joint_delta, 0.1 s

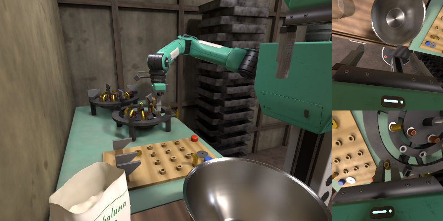R joints 120 61 -123 112 -79 78 58, 527 -341 148, 0 1 -100, -20 -98 -1, 14. L joints 137 51 -112 105 122 -98 50, 507 277 377, 0 0 -100, 0 -100 0, 110. Torso joints 571. Base. Camera 828 445 420, -38 -87 -32, -92 40 0

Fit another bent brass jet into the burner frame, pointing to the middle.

R516581502507479543456486 B500500500
